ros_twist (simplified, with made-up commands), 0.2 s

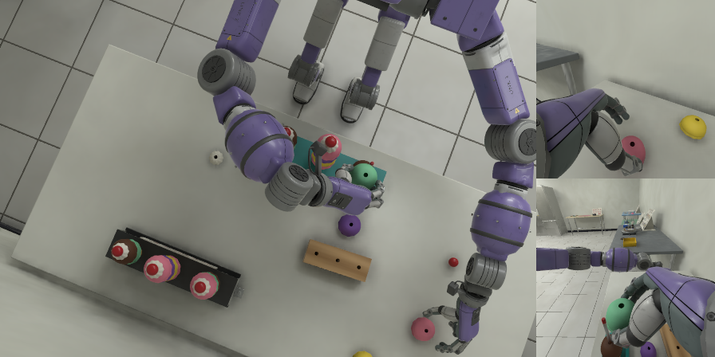R 472 133 1055, -55 15 -82, 26 97 0, 50, tips 15 15 124, 24 80 126, 6 80 125, -10 42 56. L 709 449 813, 40 -41 -82, -71 -71 1, 66, tips 15 -6 124, 24 -87 125, 7 -87 125, -10 -40 66. Base. Camera 695 16 2256, -12 -5 -99, -37 93 0

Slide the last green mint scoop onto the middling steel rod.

right_twist: {linear: {x: 0.000, y: 0.003, z: 0.001}, angular: {x: 0.00, y: 0.00, z: 0.00}}
right_gripper: {position: 0.036}
right_thumb: {thumb_x: 0.000, thumb_y: 0.000, thumb_z: 0.000}
right_index: {index_x: 0.000, index_y: 0.000, index_z: 0.000}
right_middle: {middle_x: 0.000, middle_y: 0.000, middle_z: 0.000}
right_ring: {ring_x: 0.000, ring_y: 0.000, ring_z: 0.000}
left_twist: {linear: {x: 0.000, y: 0.000, z: 0.000}, angular: {x: 0.00, y: 0.00, z: 0.00}}
left_gripper: {position: 0.066}
left_thumb: {thumb_x: 0.000, thumb_y: 0.000, thumb_z: 0.000}
left_index: {index_x: 0.000, index_y: 0.000, index_z: 0.000}
left_middle: {middle_x: 0.000, middle_y: 0.000, middle_z: 0.000}
left_ring: {ring_x: 0.000, ring_y: 0.000, ring_z: 0.000}
cmd_vel: {linear: {x: 0.000, y: 0.000}, angular: {z: 0.00}}
